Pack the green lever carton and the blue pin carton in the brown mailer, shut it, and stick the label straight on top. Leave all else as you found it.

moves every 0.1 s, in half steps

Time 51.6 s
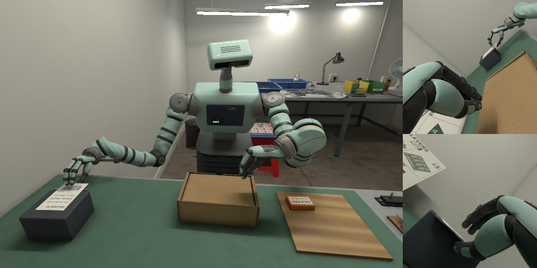C524 R405597373496557418497418443020t513523604i518556605m504556606e444629470 L531585365451587490585550519000t512465604i518458605m504459605e594604424

R502496501t500504500i500495500m500494500
Rt500504500i500495500m500494500
Rt500504500i500495500m500494500
Rt500504500i500494500m500494500
Rt500504500i500494500m500494500
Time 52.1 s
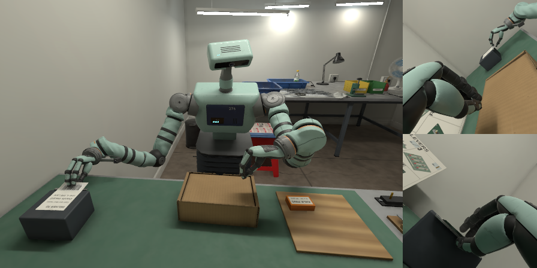C524 R405597373496557418497418443005t513529604i518548606m504546606e444629470 L531585365451587490585550519000t512465604i518458605m504459605e594604424

Rt500504500i500494500
Rt500502500m500498499
Rt500504498i499497498m500497498
hold
hold
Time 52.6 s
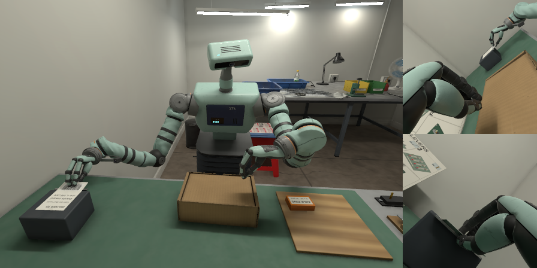C524 R405597373496557418497418443000t513531604i518544605m503544606e444629470 L531585365451587490585550519000t512465604i518458605m504459605e594604424

Rt500503499i500499499m500498499
hold
Lt501496499i499503499
R502494501
R502488501
R502476501497500500500 Lt501497499i500503499
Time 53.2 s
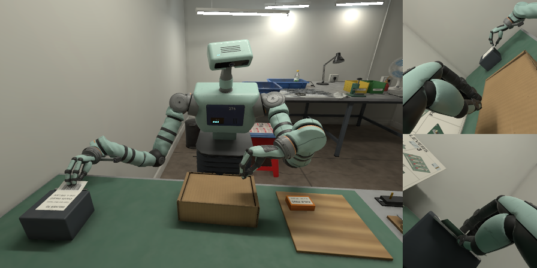C524 R405596372496557418497418443000t513532604i518544605m503544606e444629469 L531585365451587490585550519000t512465604i517458605m504459605e594604424

R501464498494500501500
R502448501492500501500i500498500m500498499
R501436506490500500500
R510432510490502500500e502486480
R525434510489502502500e515490476
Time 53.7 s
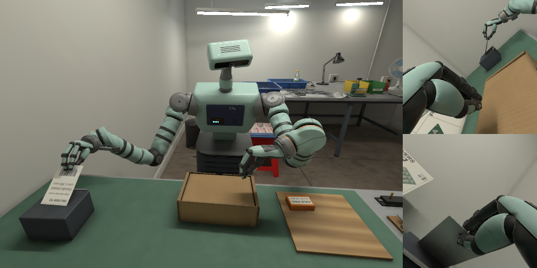C524 R406581373495550414497413450000t513532604i518543605m503543605e442626466 L531585365451587490585550519000t512465604i518458605m504459605e594604424

R553450506490500500500e531502481
R583472505e553516484
R603486505497502500500e574522486
R611492503e569522500
R615494504500502500500e542522518
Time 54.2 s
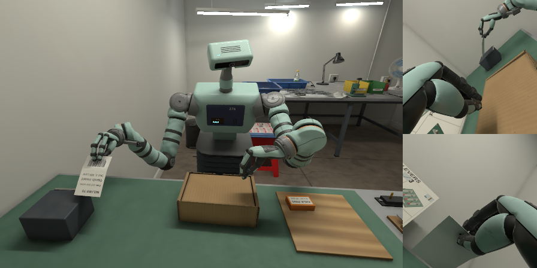C524 R430576373493547412496412453000t513532604i518543605m503543605e457630463 L531585365451587490585550519000t512465604i518458605m504459605e594604424

R615496504500502500500e522520524
R614498503500502500500e516516522
R614500503e515512513
R615498504500500500500e514508508
R615498504i499498499e513502499
